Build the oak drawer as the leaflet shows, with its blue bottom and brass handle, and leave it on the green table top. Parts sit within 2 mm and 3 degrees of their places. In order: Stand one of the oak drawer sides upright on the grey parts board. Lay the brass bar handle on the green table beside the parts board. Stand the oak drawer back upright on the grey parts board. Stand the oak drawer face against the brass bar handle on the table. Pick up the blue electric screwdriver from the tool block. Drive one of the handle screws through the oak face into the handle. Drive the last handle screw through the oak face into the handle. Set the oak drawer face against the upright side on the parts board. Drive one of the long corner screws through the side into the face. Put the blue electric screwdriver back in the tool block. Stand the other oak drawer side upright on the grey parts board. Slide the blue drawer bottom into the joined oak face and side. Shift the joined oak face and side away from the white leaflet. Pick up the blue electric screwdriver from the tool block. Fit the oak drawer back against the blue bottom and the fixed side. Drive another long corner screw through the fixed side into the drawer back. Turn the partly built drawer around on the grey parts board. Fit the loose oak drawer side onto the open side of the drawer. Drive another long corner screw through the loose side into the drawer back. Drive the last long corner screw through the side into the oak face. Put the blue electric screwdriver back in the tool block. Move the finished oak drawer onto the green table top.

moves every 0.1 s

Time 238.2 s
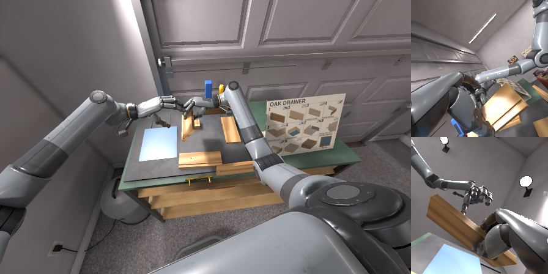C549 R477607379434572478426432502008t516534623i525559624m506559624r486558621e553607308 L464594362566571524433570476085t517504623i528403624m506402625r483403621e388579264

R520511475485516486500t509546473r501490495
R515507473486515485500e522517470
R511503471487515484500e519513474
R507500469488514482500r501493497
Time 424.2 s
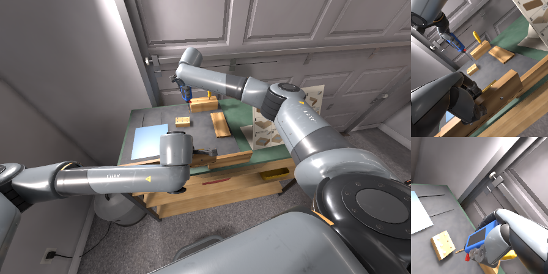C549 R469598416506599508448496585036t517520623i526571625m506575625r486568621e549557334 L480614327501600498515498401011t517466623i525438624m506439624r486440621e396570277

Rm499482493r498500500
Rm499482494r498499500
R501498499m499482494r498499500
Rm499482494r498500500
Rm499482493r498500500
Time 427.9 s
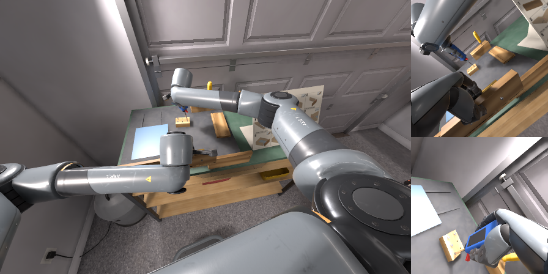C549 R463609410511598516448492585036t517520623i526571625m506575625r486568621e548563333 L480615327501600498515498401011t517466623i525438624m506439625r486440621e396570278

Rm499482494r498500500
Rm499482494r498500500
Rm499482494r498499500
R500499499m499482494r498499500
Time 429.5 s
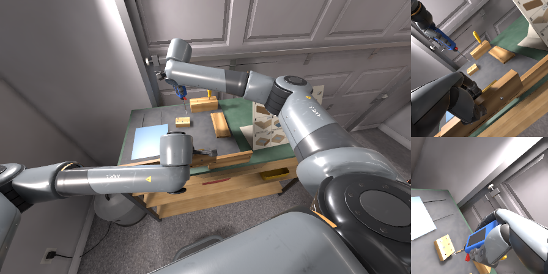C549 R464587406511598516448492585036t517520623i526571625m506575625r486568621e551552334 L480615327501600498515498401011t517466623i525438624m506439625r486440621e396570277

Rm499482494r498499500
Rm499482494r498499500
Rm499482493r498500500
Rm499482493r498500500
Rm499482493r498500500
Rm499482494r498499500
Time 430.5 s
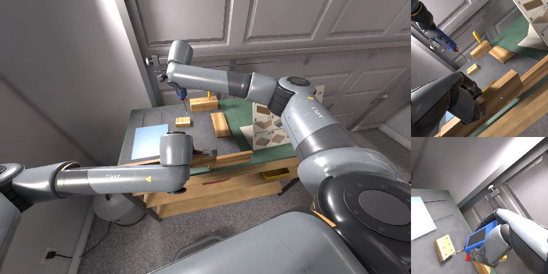C549 R465587404510598519446490584036t517520623i526571625m506575625r486568622e553553334 L480615327502600498514498401011t517466623i525438624m506439625r486440621e396570277

R520507479508495501500m499482494r498500500
R526510472512493502500m499482494r498499500
R531513466514491503500m499482494r498499500
R533513464515491503500m499482493r498499500
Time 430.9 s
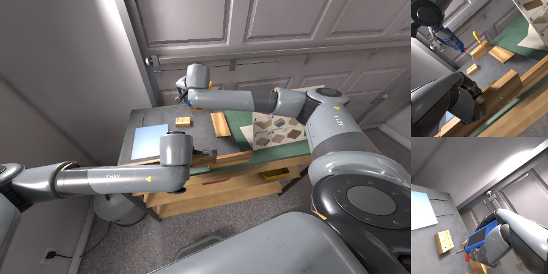C549 R476592393504593537438473574036t517520623i526571625m506575625r486568622e573557328 L480615327501600498514498401011t517466623i525438624m506439625r486440621e396570277

R533514463515491502500m499482493r498500500
R531514464514490502500m499482493r498500500 L500498501500501500500
R529513467514491502500m499482494r498500500e543501467 L499498505500503500500
R528512469513492502500m499482494r498499500e539498466 L497497512500507501500
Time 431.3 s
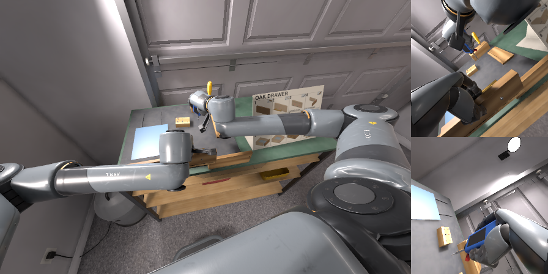C549 R489597379495582557431456557036t517520623i526571625m506575625r486568622e593560315 L480615329501600498511498401011t517466623i525438624m506439625r486440621e395570277

R527512471512492502500m499482494r498499500e532497467 L495496520499512501500
R525512473511493501500m499482493r498499500e528497468 L494494528498517501500
R523511476510493501500m499482493r498500500e524493470 L493493534499521501500
R521510478510494502500m499482493r498500500e519490474 L491495537500523500500
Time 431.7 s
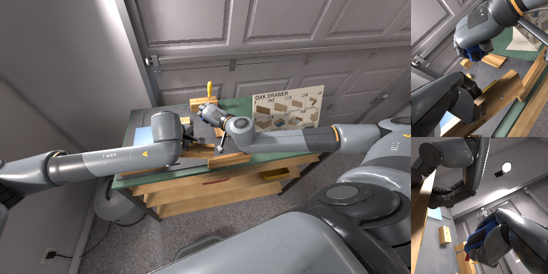C549 R499602368486572568427446542036t517520623i526571625m506575625r486568622e606559302 L477613341499600495485495401011t517466623i525438624m506439625r486440621e393565277

R521510479510494502500m499482494r498500500 L490496537501524498500
R521509479510494501500m499482494r498500500 L490499535502523498500
R522510479509494501500m499482494r498500500 L490504532502522498500
R523510478510494501500m499482494r498499500 L492508530502521498500
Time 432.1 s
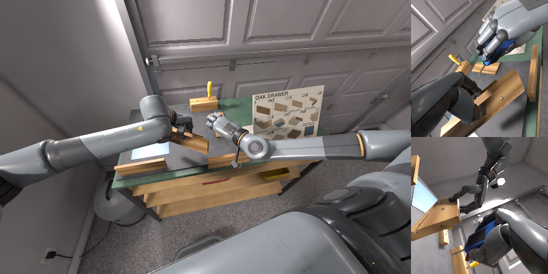C549 R506605360479562576425440529036t517520623i526571625m506575625r486568622e612552292 L474614354500600496456496410011t517466623i525438624m506439625r486440621e393562277

R525511477511494502500m499482494r498499500 L493513529502519499500
R527512474512493502500m499482494r498499500 L495518527501518500500t507459478r500507497e513499511
R529514471513492502500m499482493r498500500 L496522524500517500500e517501514
R532515468515491502500m499482493r498500500 L497522522500516501500
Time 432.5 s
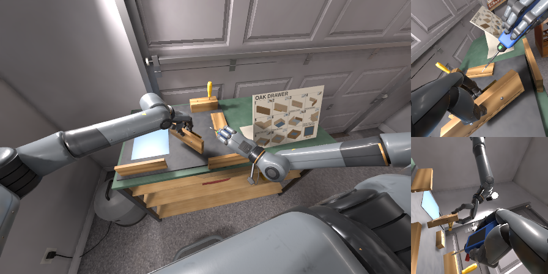C549 R519611347468545583425434506036t517520623i526571625m506575625r486568622e614545287 L471623367499600497431497427011t517466623i525438624m506439624r486440621e398562282

R535516466516490502500m499482494r498500499 L498521518500513502500r499506498
R538517464517489503500m499482494r498500499 L499516513500510501500
R539518462518489503500m499482494r498500500 L499510507500506501500
R539518461518489503500m499482494r498500500 L499504504501503501500
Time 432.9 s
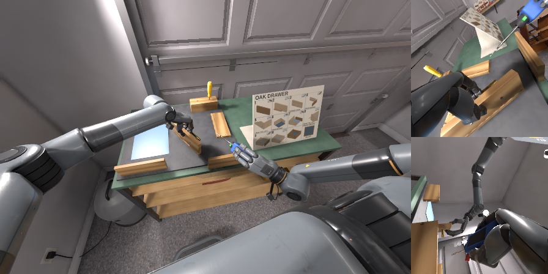C549 R534617332452521585430433477036t517520623i526571625m506575625r486568621e615545284 L470630373497600496422495437011t517466623i525438624m506439625r486440621e405565286

R540519460518489503500m499482494r498499500
R539518461518489503500m499482494r498499500
R535517465517490503500m499482494r498499500 L500499499500500500500
R529514472514492502500m499482493r498500500
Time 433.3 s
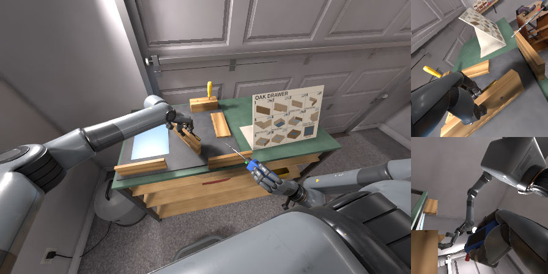C549 R549624316439498579438439451036t517520623i526571625m506575625r486567621e616554281 L470630373496600497422495438011t517466623i525438624m506439625r486440621e406565286

R521510480510494502500m499482493r498500500
R512505489506497501500m499482494r498500500
R505502495m499482494r498500500
Rm499482494r498500500
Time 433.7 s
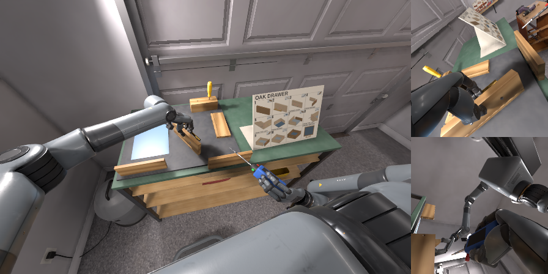C549 R553626312436492576441442444036t517520623i526571625m506575625r486568621e617558280 L470630373497600497422495438011t517466623i525438624m506439625r486440621e406566286

Rm499482494r498500500
Rm499482494r498500500
Rm499482494r498500500
R500499500m499482494r498499500
Rm499482494r498499500
R500499500m499482493r498500500
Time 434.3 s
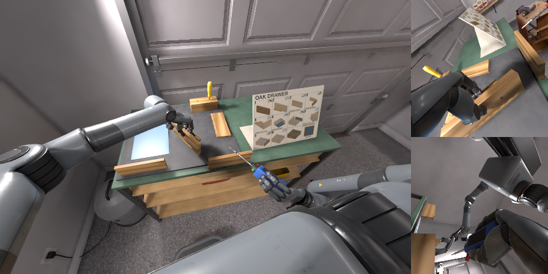C549 R553626312436492576441442444036t517520623i526571625m506575625r486568621e617558280 L470630373497600497422495437011t517466623i525438624m506439625r486440621e406566286

Rm499482493r498500500
Rm499482494r498500500 L500498499
Rm499482494r498500500
Rm499482494r498500500 L499498499
Rm499482494r498500500 L495495498
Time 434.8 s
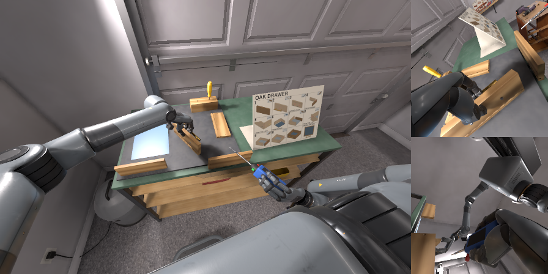C549 R554626312436492576441442444036t517520623i526571625m506575625r486568621e617558280 L470630373496600497422495438011t517466623i525438624m506439625r486440621e406565286

Rm499482494r498500500 L489492496
Rm499482494r498500500 L480487493
Rm499482493r498500500 L473482490
R499499499m499482493r498500500 L468479489e476488485
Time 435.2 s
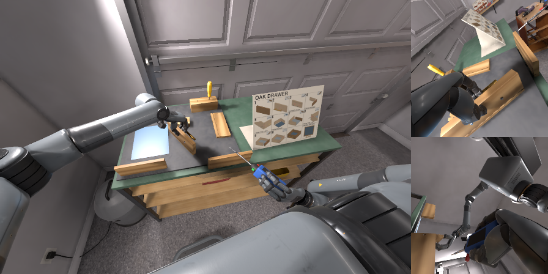C549 R553626312436492576441442444036t517520623i526571625m506575625r486568621e617558280 L464627371496600497422495437011t517466623i525438624m506439625r486440621e399563282

Rm499482494r498500500 L469480488e478488485
Rm499482494r498500500 L476484491e483490487
Rm499482494r498500500 L484489494
Rm499482494r498500500 L492494497
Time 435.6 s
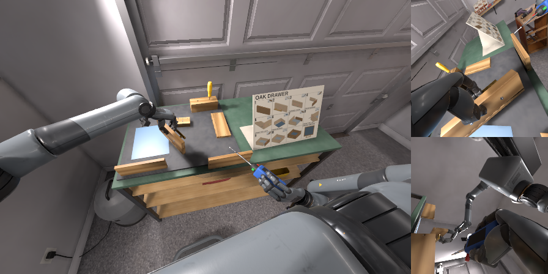C549 R553626312436491576441442444036t517520623i526571625m506575625r486568621e617558280 L452619367497600497422496437011t517466623i525438624m506439625r486440621e392559277

Rm499482494r498500500
Rm499482494r498500500
Rm499482493r498500500 L500498499
Rm499482493r498500500
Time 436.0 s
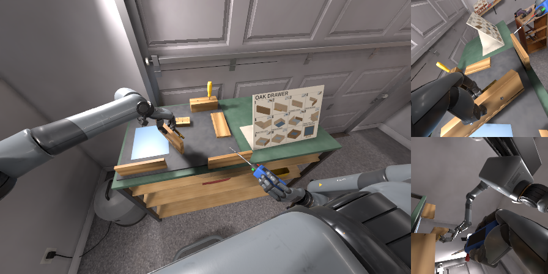C549 R553626312436492576441442444036t517520623i526571625m506575625r486568621e617558280 L451619366497600497422495438011t517466623i525438624m506439625r486440621e392559277

Rm499482494r498500500 B508500500
Rm499482494r498500500 B523500500
Rm499482494r498500500 B535500501
Rm499482494r498500500 B538500502
